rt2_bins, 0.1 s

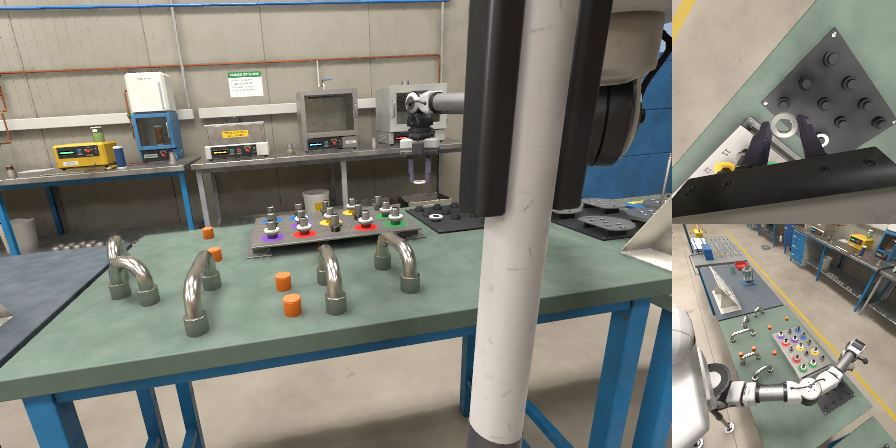R 914 -90 110, 0 -1 -100, -52 -85 0, 36. Base. Camera -144 342 313, 95 -14 -29, -17 -98 -6

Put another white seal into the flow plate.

0 128 128 129 128 128 128 198 128 128 128
